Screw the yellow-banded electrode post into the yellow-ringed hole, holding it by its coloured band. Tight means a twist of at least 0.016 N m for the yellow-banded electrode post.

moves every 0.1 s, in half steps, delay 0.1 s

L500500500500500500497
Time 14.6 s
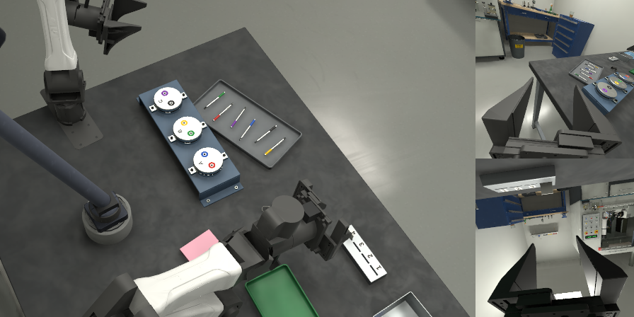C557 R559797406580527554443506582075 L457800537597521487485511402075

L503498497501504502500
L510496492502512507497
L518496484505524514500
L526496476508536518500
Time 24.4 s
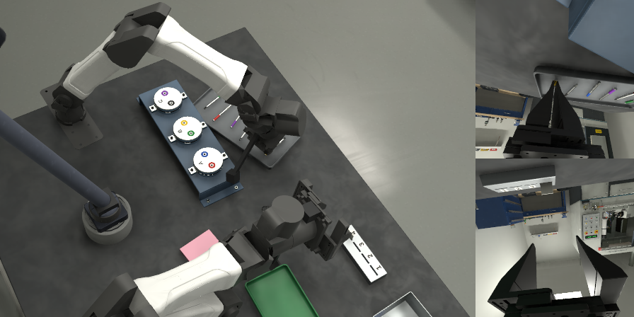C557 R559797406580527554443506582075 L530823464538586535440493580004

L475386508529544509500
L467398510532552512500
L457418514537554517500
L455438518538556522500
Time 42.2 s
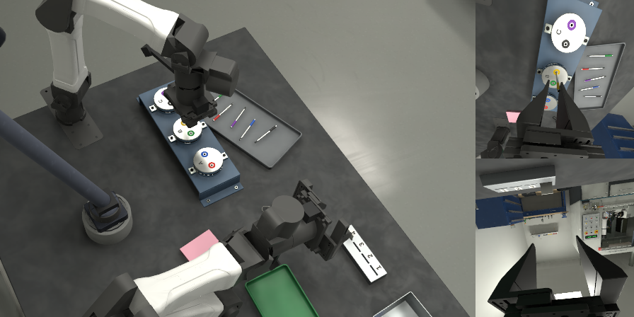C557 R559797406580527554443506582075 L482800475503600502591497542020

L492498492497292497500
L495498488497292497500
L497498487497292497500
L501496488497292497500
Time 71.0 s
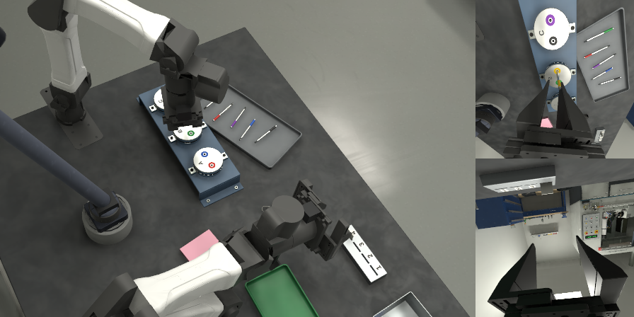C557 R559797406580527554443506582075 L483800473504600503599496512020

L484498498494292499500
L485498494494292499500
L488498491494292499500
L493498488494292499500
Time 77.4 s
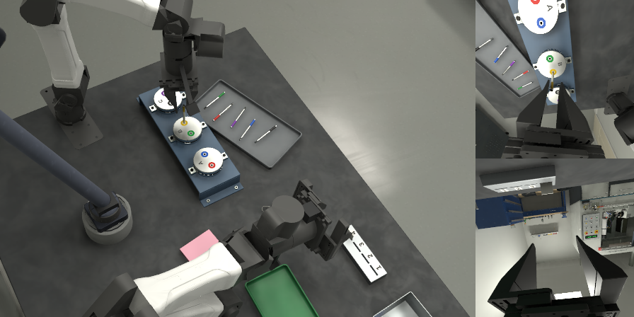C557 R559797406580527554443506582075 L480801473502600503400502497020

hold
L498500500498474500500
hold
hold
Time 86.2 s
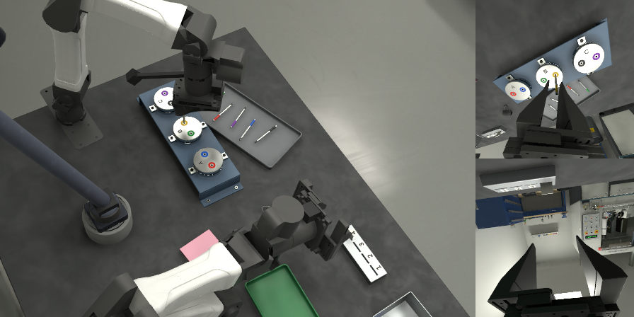C557 R559797406580527554443506582075 L480801475503600503530496595020

L499496485495292497500
L497496487493292494500
L497494489495292495500
L498494489493292494500
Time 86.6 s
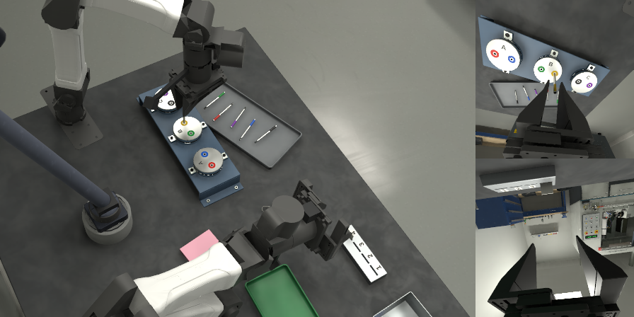C557 R559797406580527554443506582075 L480802474501600503441498581020

L504494493494292492500
L505496495493300494500
L507496498495336495500
hold
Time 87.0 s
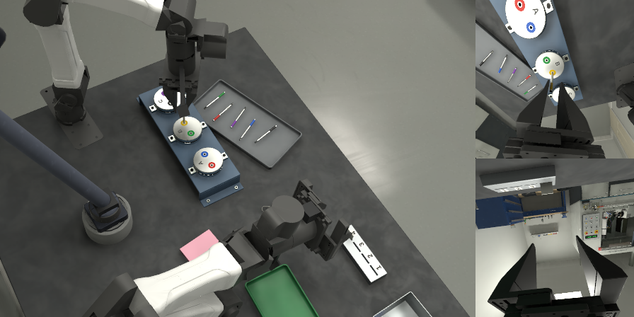C557 R559797406580527554443506582075 L480801473502600503401502513020

hold
L502500500
hold
L492502498498486501500
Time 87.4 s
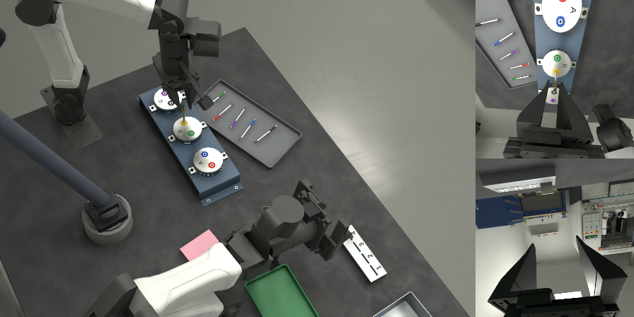C557 R559797406580527554443506582075 L482801473503600503403503476020

L492500498498498501480
L490500498499540504500
L490500498499588504500
L494500499501634502500
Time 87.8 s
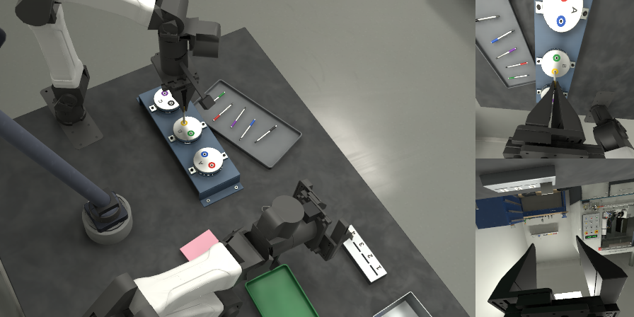C557 R559797406580527554443506582075 L481801473502600503403502476004

L497500497503668505500
L497500497502690507500
L497500497501700506500
L497500495501708506500
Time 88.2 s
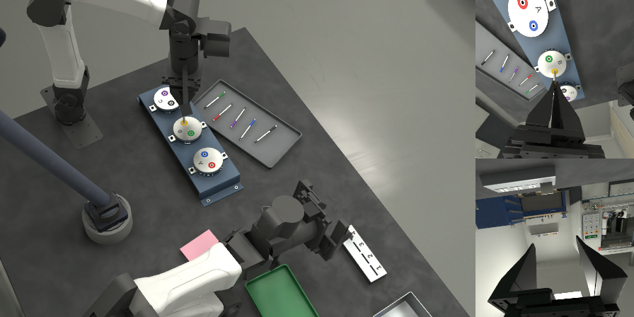C557 R559797406580527554443506582075 L481801474501600504406500533004

L496500493501712506500
L496500493501712506500
L494502490500712508500
L493502488500712510500
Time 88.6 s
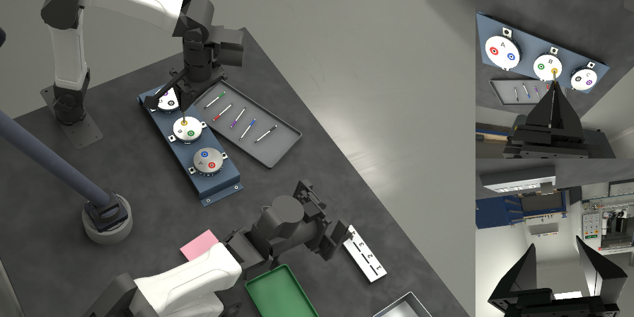C557 R559797406580527554443506582075 L481801475504600505460496591004

L491502487499710514500
L491502486500710516500
L489504487502710517500
L487504487504710519500
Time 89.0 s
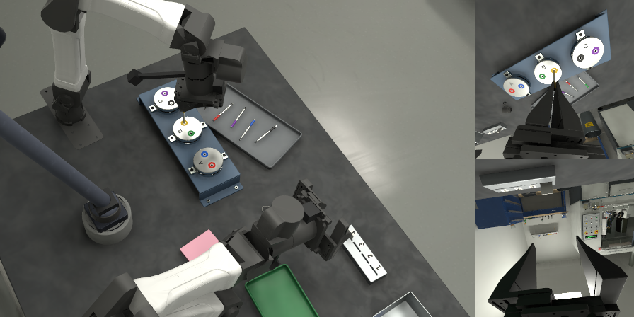C557 R559797406580527554443506582075 L482800475507600505541493591004

L482504488504710517500
L480504487504708517500
L480504489504708517500
L478506490506706518500
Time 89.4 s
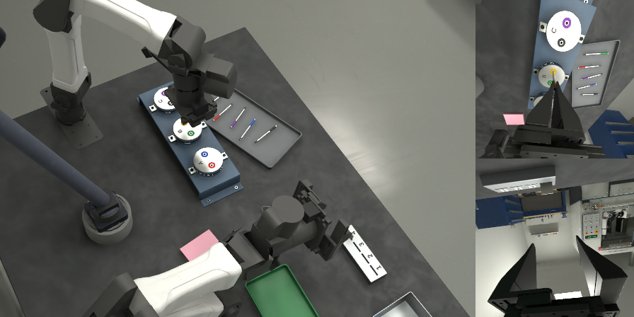C557 R559797406580527554443506582075 L483800474507600504595492530004

L477506492506700518500
L475506492506662516500
L475506494504610515516
L474506496501528513500
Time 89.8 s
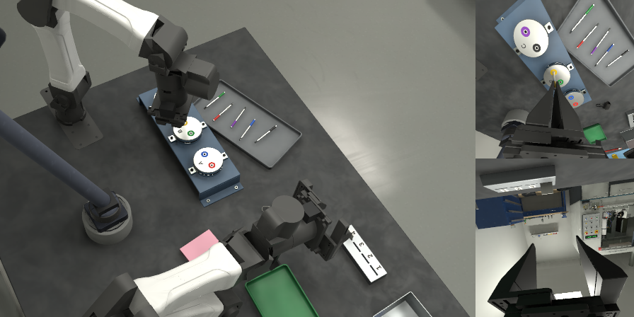C557 R559797406580527554443506582075 L484800473507600502589495455004

L474506498500452510500
L482504498497390505500
L486504497495346503500
L486504497493318502500
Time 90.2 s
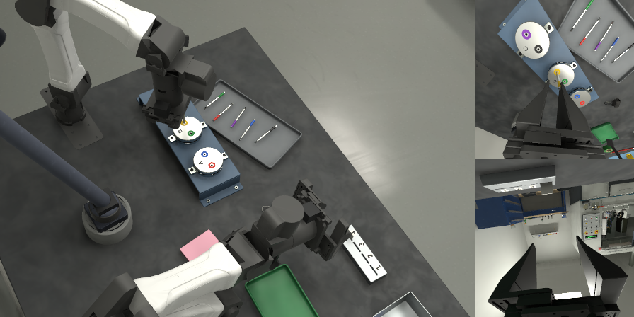C557 R559797406580527554443506582075 L482800473505600502588497453020

L486502499494302501500
L484500498494296499500
L484500500494290499500
L484500496494290499500
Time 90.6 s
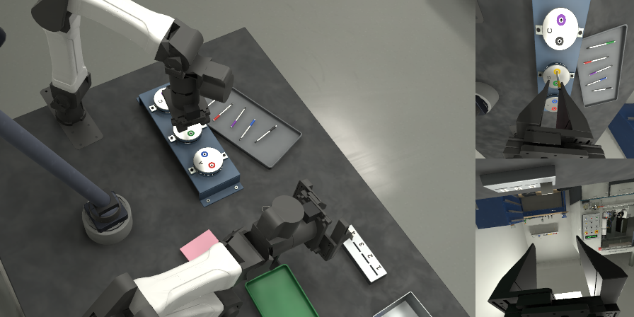C557 R559797406580527554443506582075 L482801474504600503595495532020

L485500494494290499500
L488500491494290499500
L491498487494292499500
L497498487492292498500
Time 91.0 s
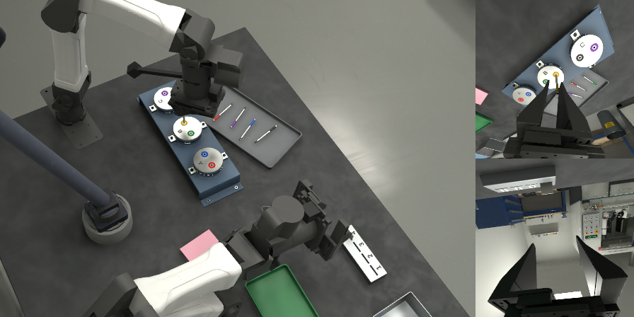C557 R559797406580527554443506582075 L481801475503600503539496592020

L499498485493292496500
L501496486493292496500
L499496487493292496500
L495494488493292494500
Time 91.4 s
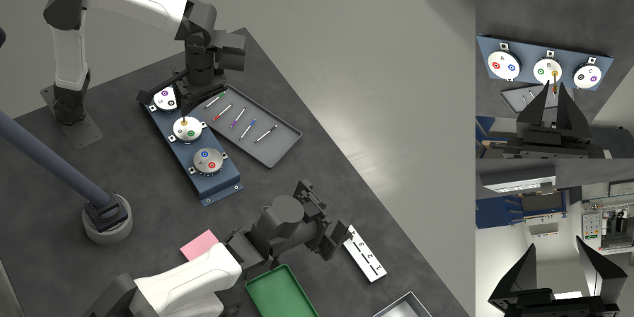C557 R559797406580527554443506582075 L481802475502600503459498591020

L498494489493292494500
L502494490496292493500
L506496493495300495500
L507498498495336495500
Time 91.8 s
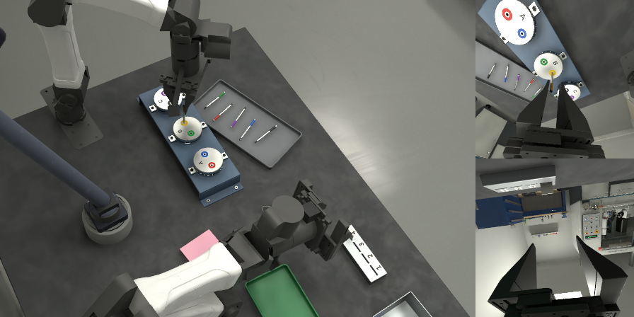C557 R559797406580527554443506582075 L479801473502600503405501532020

hold
L504500501496424499500
hold
hold
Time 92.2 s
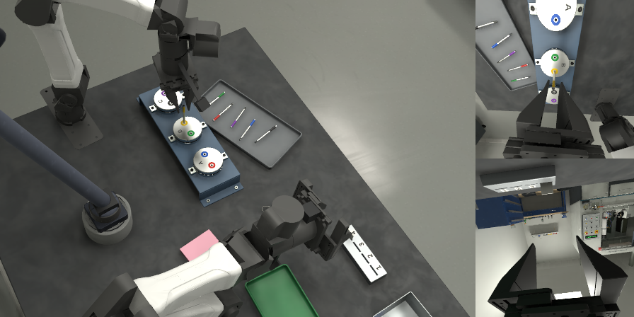C557 R559797406580527554443506582075 L480801473503600503402503482020

L494500499
L492500498498498501480
L490500498499540504500
L490500498499588504500
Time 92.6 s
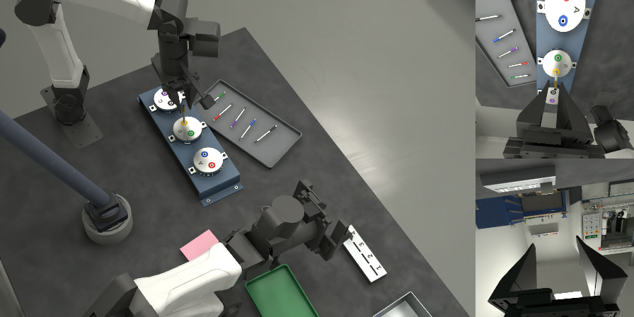C557 R559797406580527554443506582075 L481801474503600503404503473009

L494500499501634504500
L495500497502668507500
L495500497502690507500
L495500497502700507500
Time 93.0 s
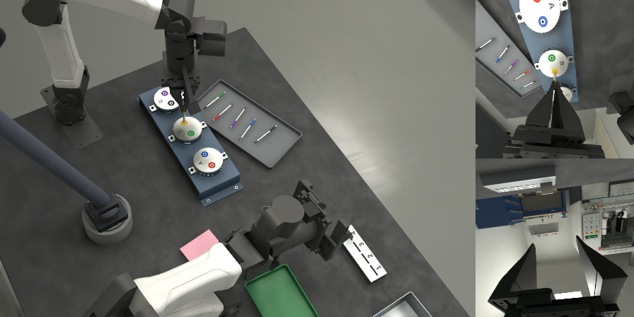C557 R559797406580527554443506582075 L481801474502600504401501515004

L495500495501708506500
L494500492501712506500
L494500492500712508500
L492502490500712510500
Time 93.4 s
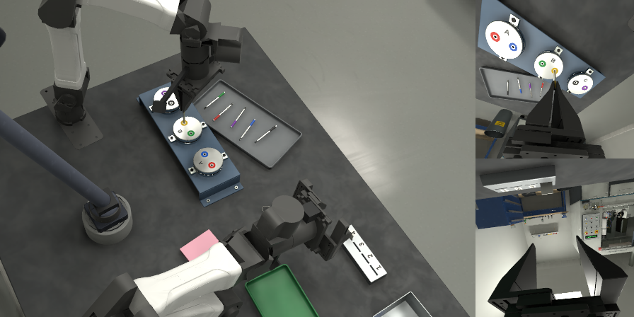C557 R559797406580527554443506582075 L481801475503600505433498575004

L490502489499712512500
L489502487501710515500
L488502489502710517500
L484502488504710519500
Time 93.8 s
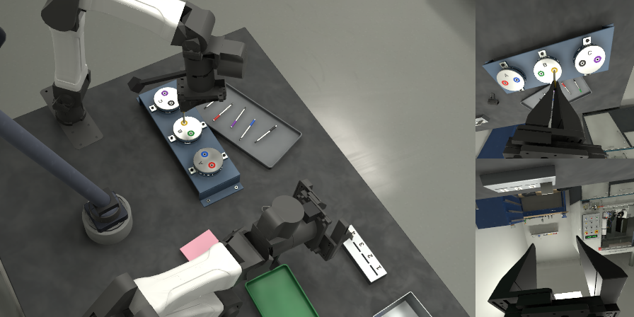C557 R559797406580527554443506582075 L482801475507600505521494598004

L482504489505708520500
L480504491505708520500
L478504490506708518500
L477504492506708518500
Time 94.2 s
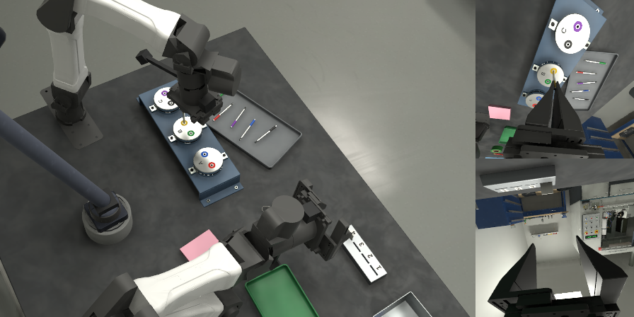C557 R559797406580527554443506582075 L483801474507600504587492549004

L477504494506708518500
L475504494508700518500
L474504496506660516500
L474504498507608514516
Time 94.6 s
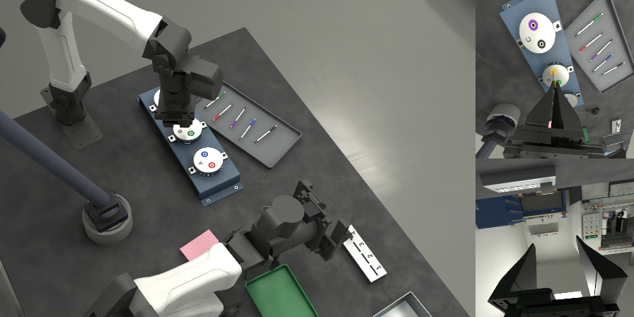C557 R559797406580527554443506582075 L483800473507600501595493470004

L473504500505528514500
L475504500502450511500
L482504500499390506500
L486506499495346503500
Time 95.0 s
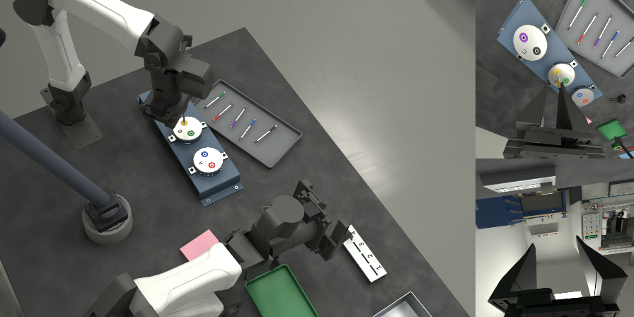C557 R559797406580527554443506582075 L482800473505600502586497449020

L486506499495318503500
L486504499494304501500
L484502498494296499500
L484502500494292499500
